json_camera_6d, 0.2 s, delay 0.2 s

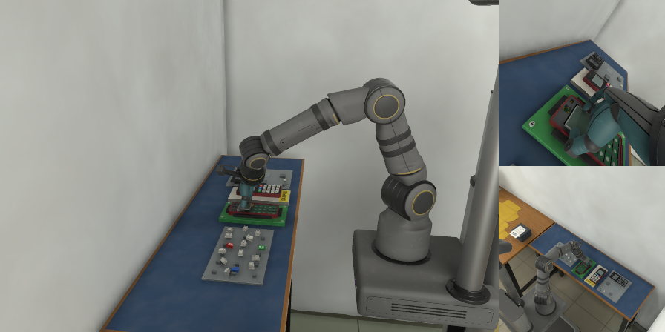R -16 115 1172, -16 95 28, 14 -26 96, 24, tips 14 14 91, 13 65 91, 5 37 56. Base. Camera 538, 0 -94 -35
{"arm": {"position": [-0.016, 0.115, 1.172], "rotation": [-0.977, -0.192, 0.090, 0.139, -0.261, 0.955], "gripper": 0.024, "thumb": [0.014, 0.014, 0.091], "index": [0.013, 0.065, 0.091], "middle": [0.005, 0.037, 0.056]}, "base": [0.000, 0.000, 0.000]}

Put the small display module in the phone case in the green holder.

{"arm": {"position": [-0.019, 0.116, 1.177], "rotation": [-0.978, -0.185, 0.096, 0.142, -0.259, 0.955], "gripper": 0.022, "thumb": [0.014, 0.016, 0.090], "index": [0.014, 0.062, 0.090], "middle": [0.005, 0.037, 0.056]}, "base": [0.000, 0.000, 0.000]}
